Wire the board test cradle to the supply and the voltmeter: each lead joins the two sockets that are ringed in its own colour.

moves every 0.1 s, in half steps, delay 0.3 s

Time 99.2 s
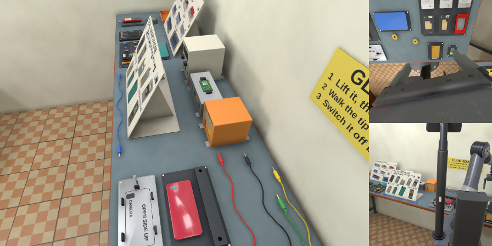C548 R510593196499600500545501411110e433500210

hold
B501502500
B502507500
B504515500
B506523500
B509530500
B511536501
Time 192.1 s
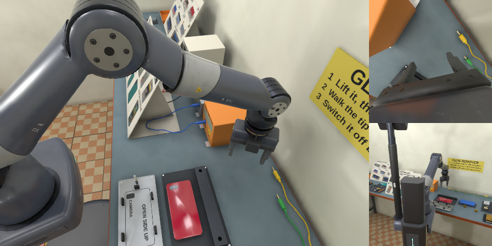C548 R550639333500600501596500471082e478538318

R532516484500470498500
R522512489500474500500
R513510494498478500500
R504506497498484498500
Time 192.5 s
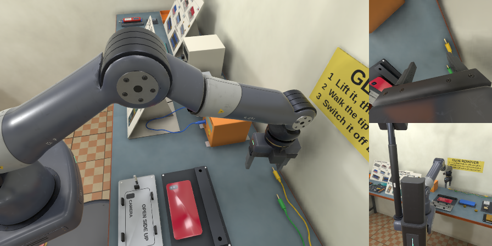C548 R562643328500600501600500498082e485550315

R500502500500490498500
hold
hold
R498500500
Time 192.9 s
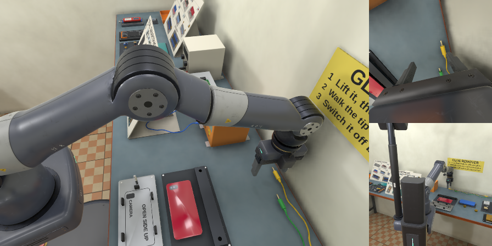C548 R565646326500600500599500515082e487555315

hold
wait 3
R503508496500498500500
R505520495500496500500
R505530495
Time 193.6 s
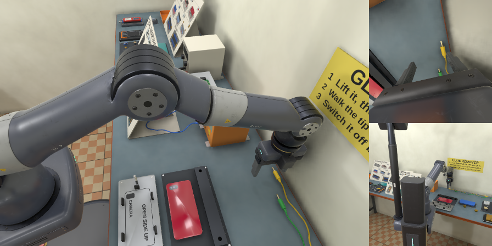C548 R565646327500600500599500516082e487555315

R504532497500498500500
R502532498
R500526500
R500518500
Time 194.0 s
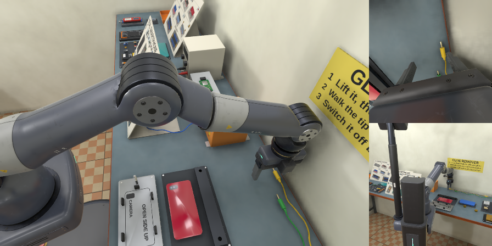C548 R566651326500600500598500518082e489558315

R498512500
hold
hold
hold
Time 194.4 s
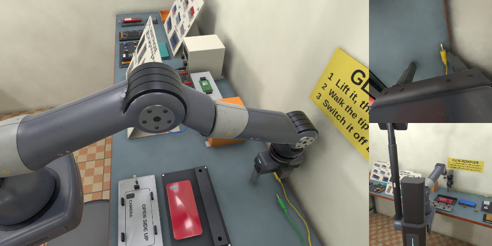C548 R567656326500600500598500519082e490563315

hold
R498500500500500500460
R498500500500500500460
R500500500500500500460
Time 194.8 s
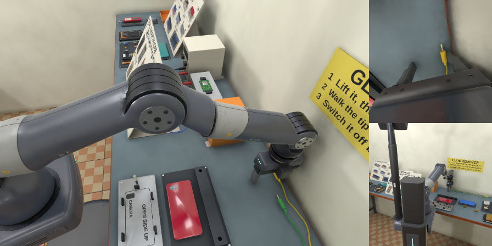C548 R567656326500600500598500519081e490563315

R500500500500500500460
R498500500500500500460
R498500500500500500460
R498500498500500500460
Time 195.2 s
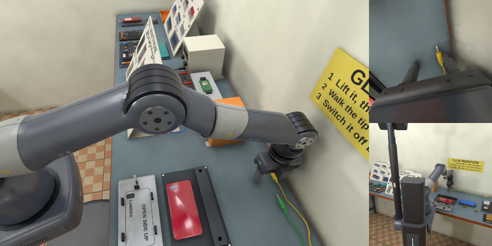C548 R567657326499600500598501519057e490563315

R498500498500500500466
hold
hold
hold
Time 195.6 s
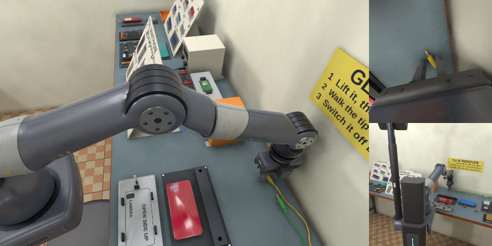C548 R567657326499600500598501519021e490563315

hold
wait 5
R496480499
R494460499500504500500
R488448500500514500500
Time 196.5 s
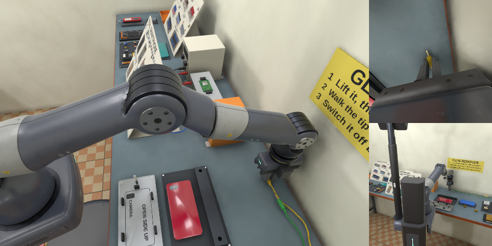C548 R567657326499600500598501519010e490563315

R480450501500526500500
R463446507497532504500
R448442513495534509500
R436440524492532513500
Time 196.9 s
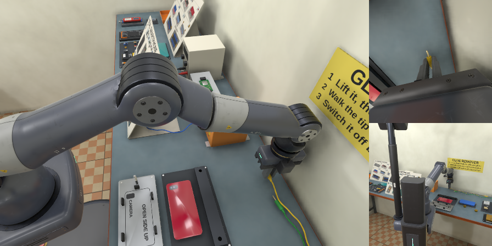C548 R565649326499600500599501512010e489558315

R431442533492530517500
R428446545489530521500
R425450553487528523500
R424456559487526523500
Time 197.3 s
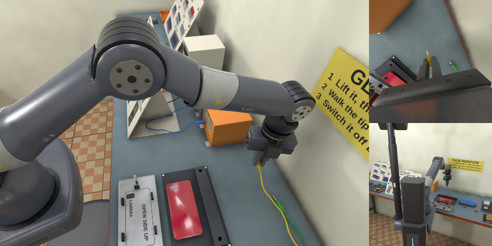C548 R554637330492600497599507487010e483546317

R423460567487526523500
R424468573485526520500
R427476577486526518500
R431482582486526516500
